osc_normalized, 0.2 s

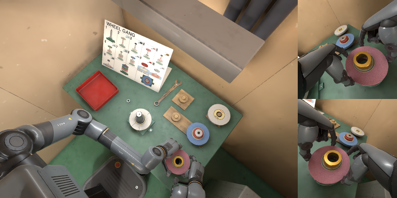R 478 -214 65, -6 24 -97, 99 15 -3, 52, tips 9 0 122, 28 91 125, 6 45 64, -14 43 56. L 473 -114 68, -3 -16 -99, -100 0 3, 50, tips 9 0 123, 27 -87 125, 6 -45 63, -14 -43 56. Base. Camera 352 -91 1076, 22 26 -94, 72 -69 -2

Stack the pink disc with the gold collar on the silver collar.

[-0.002, 0.002, -0.074, 0.000, 0.000, 0.000, 0.23, 0.000, 0.000, 0.000, 0.000, 0.000, 0.000, 0.000, 0.000, 0.000, 0.000, 0.000, 0.000, -0.001, 0.002, -0.078, -0.006, -0.001, 0.006, 0.27, 0.000, 0.000, 0.000, 0.000, 0.000, 0.000, 0.000, 0.000, 0.000, 0.000, 0.000, 0.000, 0.000, 0.000, 0.000]
